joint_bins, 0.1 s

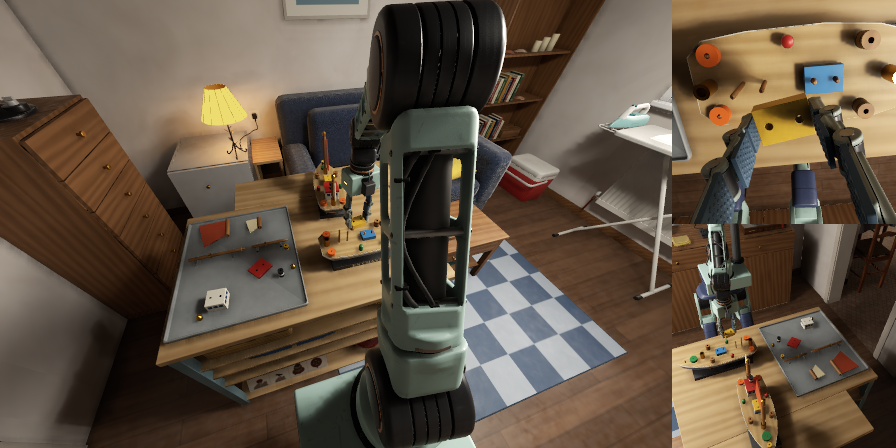R joints 8 24 -6 103 3 53 -24, 497 -100 1021, 0 0 -100, 17 -99 0, 49. Torso joints 394. Base. Head -16 45. Camera -2 113 1533, 68 -19 -71, -27 -96 0

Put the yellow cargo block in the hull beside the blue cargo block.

132 136 126 124 131 124 130 72 128 128 128 128 128 128
